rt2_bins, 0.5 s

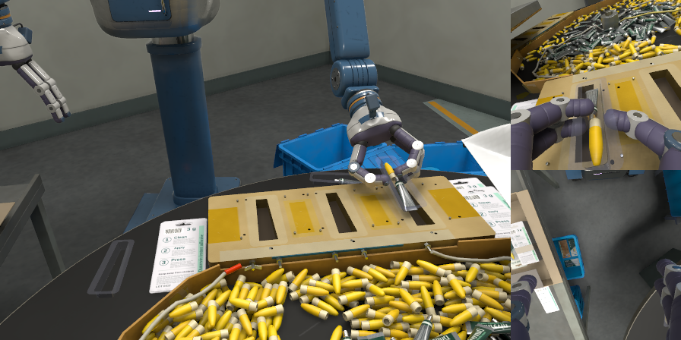R 642 -83 181, 0 -1 -100, 1 100 -1, 126, tips 0 -75 146, 12 74 147, -12 74 147. L 701 560 73, 85 23 -47, 10 -95 -28, 12, tips 0 16 129, 12 -10 129, -12 -16 131. Camera 1341 406 460, -86 -10 -49, -9 100 -5

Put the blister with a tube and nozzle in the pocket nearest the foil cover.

0 128 128 128 128 128 128 0 128 128 128 128 128 128 128 128 128 133 143 127 128 130 110 255 128 128 128 128 128 128 128 128 128
